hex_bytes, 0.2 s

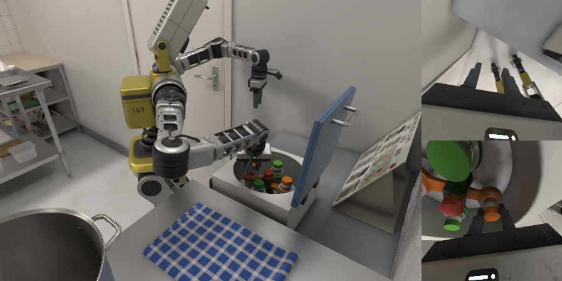R 128 585 797, 2 91 41, -100 0 5, 32. L 200 497 1171, 0 100 0, -41 0 -91, 46. Base. Camera 714, -1 51 86, 100 3 0

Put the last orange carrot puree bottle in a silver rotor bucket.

805801814800800800FF280080080080080080095F800800800
